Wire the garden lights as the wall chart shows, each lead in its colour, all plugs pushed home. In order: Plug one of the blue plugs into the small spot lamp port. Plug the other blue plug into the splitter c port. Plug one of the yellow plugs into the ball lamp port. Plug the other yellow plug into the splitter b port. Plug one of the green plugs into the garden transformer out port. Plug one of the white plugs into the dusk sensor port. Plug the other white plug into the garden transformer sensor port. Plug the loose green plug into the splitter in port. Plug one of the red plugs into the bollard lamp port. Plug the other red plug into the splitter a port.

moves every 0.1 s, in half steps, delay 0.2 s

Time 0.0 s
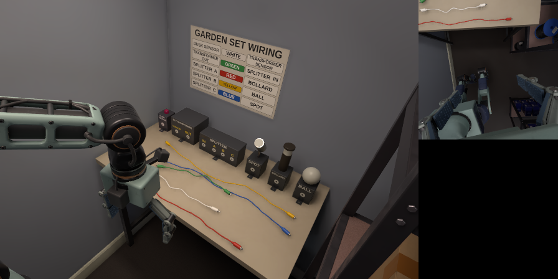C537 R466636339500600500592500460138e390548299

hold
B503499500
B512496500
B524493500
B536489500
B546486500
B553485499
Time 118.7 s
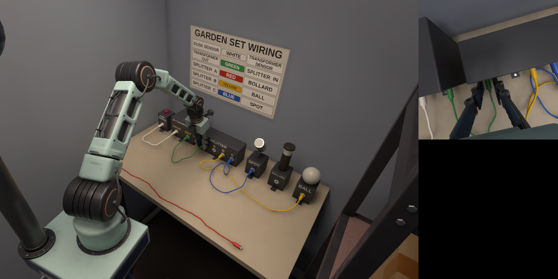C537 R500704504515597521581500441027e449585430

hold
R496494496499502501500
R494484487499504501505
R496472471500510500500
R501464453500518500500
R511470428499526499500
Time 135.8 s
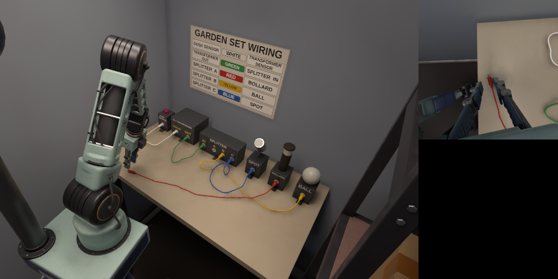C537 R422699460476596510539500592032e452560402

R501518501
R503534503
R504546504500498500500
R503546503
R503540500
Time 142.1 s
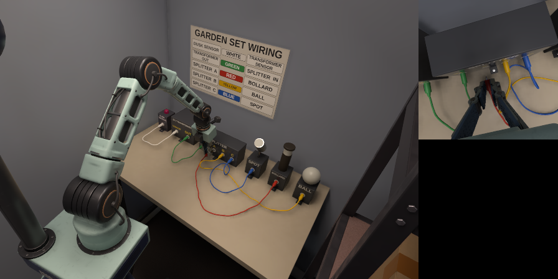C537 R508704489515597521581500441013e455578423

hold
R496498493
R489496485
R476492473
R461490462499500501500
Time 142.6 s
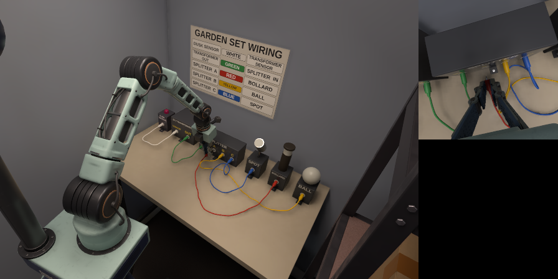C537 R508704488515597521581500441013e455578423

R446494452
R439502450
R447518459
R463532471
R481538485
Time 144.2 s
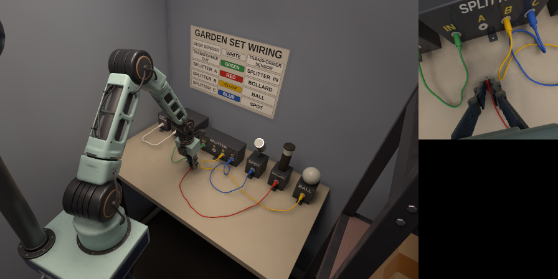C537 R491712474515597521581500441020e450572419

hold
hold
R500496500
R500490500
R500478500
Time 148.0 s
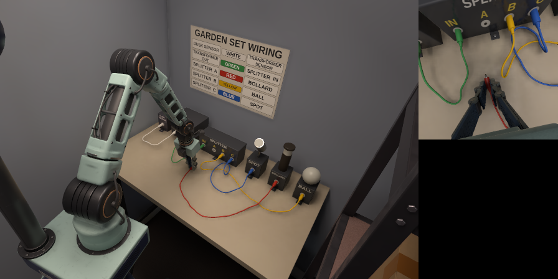C537 R490712473514597521583500444013e451572418

R512462511500502500500
R526456523
R547466541500504500500
R565480557500506500500
R565496557
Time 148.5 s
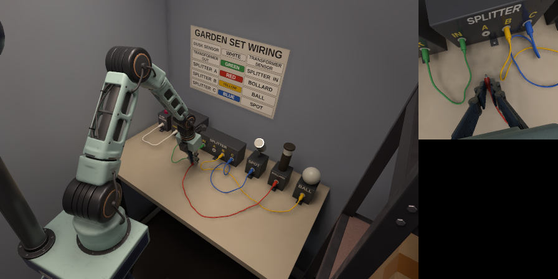C537 R493705475514597521583500444013e450569416

R553504547e520538531
R534506532501502499500
R519502518
R508500506
hold
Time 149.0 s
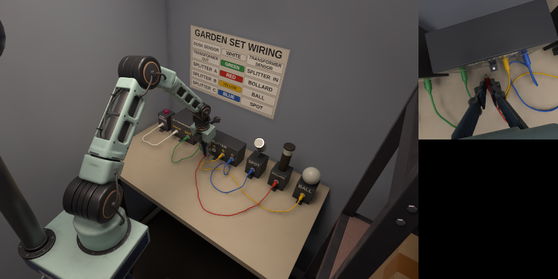C537 R507704488514597520581500441013e455578423

R500502500
hold
hold
hold
R504500502
R508500503
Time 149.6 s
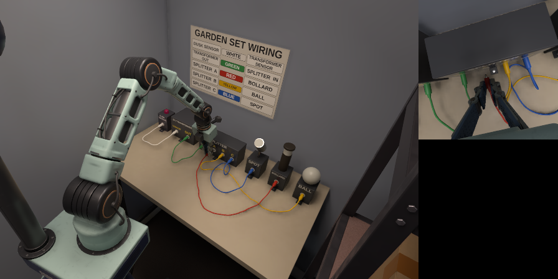C537 R508704489515597520581500441013e455579424

R510500505
R511500506
R510500508
R507500507
R505498509501500499500
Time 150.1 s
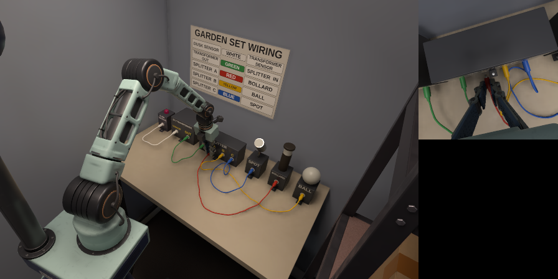C537 R511704491515597520581500441013e456580424

R505498509
R505498509501500499500
R508498512
R511496515506500497500
R512494516
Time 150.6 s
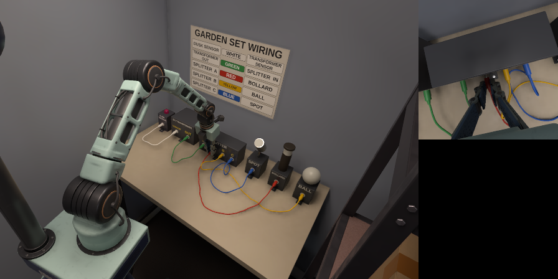C537 R512704492515597520581500441013e457581425

R509494513
hold
hold
hold
R511494515504500496500
R513494518
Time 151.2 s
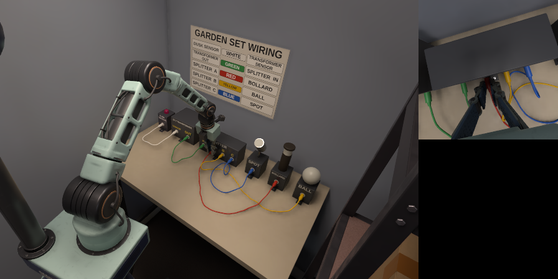C537 R512704493515597521581501441013e458582426

R515494519
R515494519
hold
hold
hold
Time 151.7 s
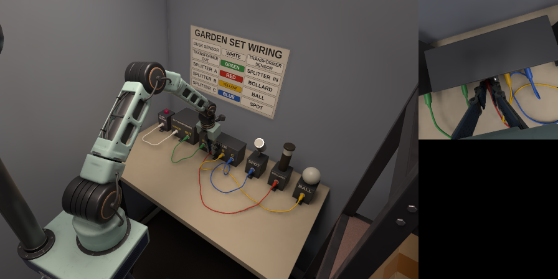C537 R513704494514597521581501441013e458583426

R509494513
R505496509503500497500
R503498503501500499500
R499500499500500500500
R497500497
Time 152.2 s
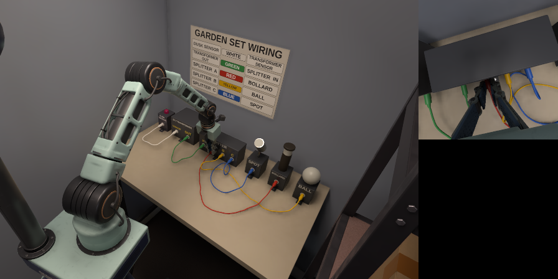C537 R513704494515597521581500441013e458583426

hold
hold
R497500497499500501514
hold
hold
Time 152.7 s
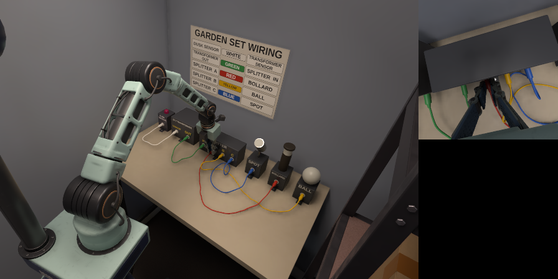C537 R513704494515597521581500441013e458582426

hold
hold
hold
R499492499
R496480493500500500513
R485460481501500499500
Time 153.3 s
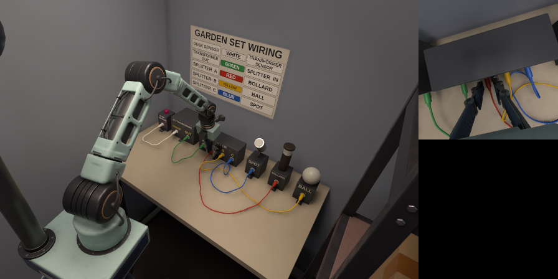C537 R512704493514597520581501441027e458582426

R478442469
R468426456506500495500
R462422446510500493500
R458424444515500489500
R459428445519500485500
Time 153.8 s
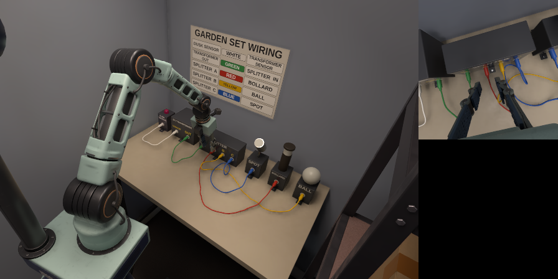C537 R507690485517595524581500441040e452571417

R466440453518500487500
R475456463513500491500
R486472478507500493500
R492486488503500497500
R496494496
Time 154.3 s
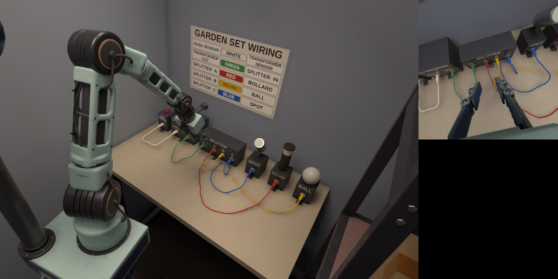C537 R497673472528588539581501441040e440554393

hold
hold
hold
hold
hold
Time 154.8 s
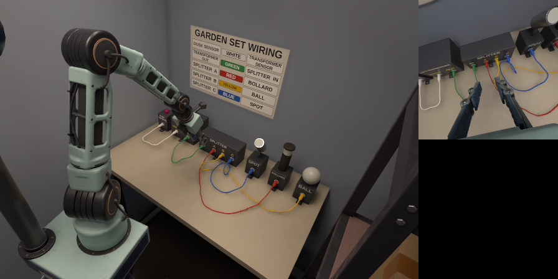C537 R497672471528588539581501441040e439553389

hold
hold
hold
hold
hold
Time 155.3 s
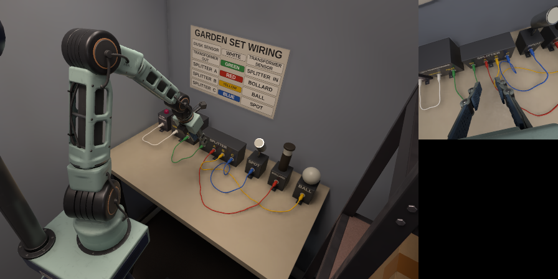C537 R497672471528588539581501441040e439553390

hold
hold
hold
hold
hold
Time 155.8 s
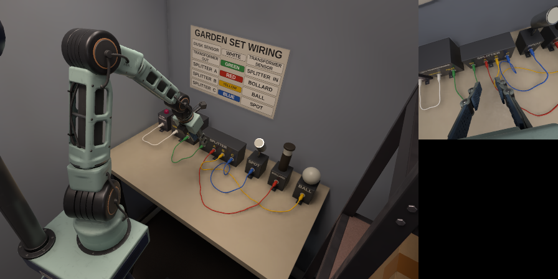C537 R497672471528588539581501441040e439553390

done
